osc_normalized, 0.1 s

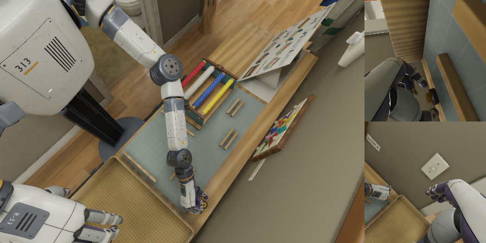R 445 -230 437, 0 0 -100, 100 0 0, 96, tips 15 -12 123, 21 106 124, 4 106 125, -13 107 122, -28 104 102. L 670 -136 20, 80 1 -60, -1 100 0, 26, tips 15 -18 124, 15 -75 125, 6 -44 74, -10 -40 66, -21 -39 60. Base. Camera 593 -128 802, -18 32 -93, 90 44 -2

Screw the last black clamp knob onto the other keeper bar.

[0.000, 0.000, 0.000, 0.000, 0.000, 0.000, -1.00, 0.000, 0.000, 0.000, 0.000, 0.000, 0.000, 0.000, 0.000, 0.000, 0.000, 0.000, 0.000, 0.000, 0.000, 0.000, 0.008, -0.001, -0.009, 0.000, 0.000, 0.000, 0.46, 0.000, 0.000, 0.000, 0.000, 0.000, 0.000, 0.000, 0.000, 0.000, 0.000, 0.000, 0.000, 0.000, 0.000, 0.000, 0.000, 0.000, 0.000]
